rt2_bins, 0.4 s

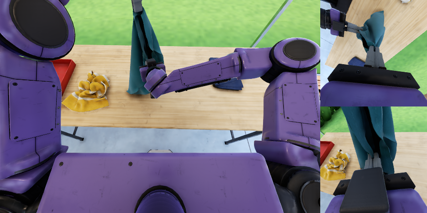R 523 51 327, 86 23 -45, 26 -97 1, 5. L 596 78 517, 0 0 -100, 89 45 0, 4. Base. Head 0 64. Camera 113 0 733, 44 0 -90, 0 -100 0

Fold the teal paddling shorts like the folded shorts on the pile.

0 122 115 154 119 161 134 255 128 128 128 128 128 128 241 128 128 128 128 128
